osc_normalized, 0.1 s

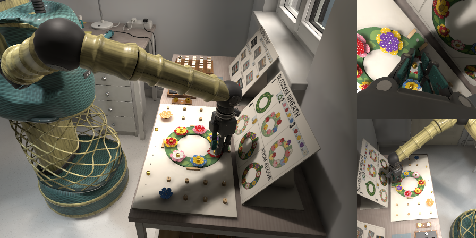R 861 -257 47, -1 0 -100, 60 -80 -1, 18. Camera 856 -939 694, -17 77 -61, 98 22 0

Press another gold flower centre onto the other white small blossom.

[-0.002, 0.001, 0.009, 0.000, 0.000, 0.000, 0.51]
